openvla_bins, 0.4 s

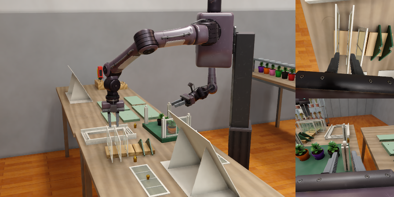R 176 39 2209, -89 36 -29, -38 -24 89, 34. L -174 132 1743, 1 97 26, 98 -6 17, 26. Base. Camera 732, -1 -97 -26

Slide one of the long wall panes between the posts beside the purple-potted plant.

128 128 128 128 128 128 79 111 140 122 128 122 128 61 128 128 128
